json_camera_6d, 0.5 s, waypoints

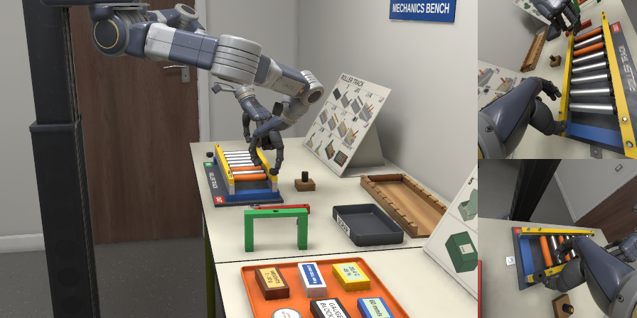R 79 9 1456, 4 96 28, -83 -12 55, 50, tips 22 12 125, 24 78 125, 7 78 125, -9 41 66, -21 39 59. L 50 -57 1718, 0 96 27, -63 -21 75, 51, tips 11 -12 124, 24 -77 125, 7 -78 125, -10 -40 66, -22 -39 59. Base. Camera 511, -2 -96 -28
{"right": {"position": [0.079, 0.009, 1.456], "rotation": [-0.562, 0.253, -0.787, -0.826, -0.122, 0.550], "gripper": 0.050, "thumb": [0.022, 0.012, 0.125], "index": [0.024, 0.078, 0.125], "middle": [0.007, 0.078, 0.125], "ring": [-0.009, 0.041, 0.066], "little": [-0.021, 0.039, 0.059]}, "left": {"position": [0.050, -0.057, 1.718], "rotation": [-0.775, 0.173, -0.607, -0.631, -0.208, 0.747], "gripper": 0.051, "thumb": [0.011, -0.012, 0.124], "index": [0.024, -0.077, 0.125], "middle": [0.007, -0.078, 0.125], "ring": [-0.010, -0.040, 0.066], "little": [-0.022, -0.039, 0.059]}, "base": [0.000, 0.000, 0.000]}

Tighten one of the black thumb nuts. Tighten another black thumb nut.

{"right": {"position": [0.085, 0.019, 1.429], "rotation": [-0.545, 0.242, -0.803, -0.838, -0.138, 0.527], "gripper": 0.033, "thumb": [0.034, 0.029, 0.122], "index": [0.023, 0.078, 0.125], "middle": [0.007, 0.078, 0.125], "ring": [-0.010, 0.041, 0.065], "little": [-0.021, 0.039, 0.059]}, "left": {"position": [0.051, -0.070, 1.747], "rotation": [-0.785, 0.181, -0.593, -0.620, -0.206, 0.757], "gripper": 0.043, "thumb": [-0.005, -0.018, 0.121], "index": [0.024, -0.078, 0.125], "middle": [0.007, -0.077, 0.125], "ring": [-0.010, -0.040, 0.065], "little": [-0.021, -0.040, 0.059]}, "base": [0.000, 0.000, 0.001]}
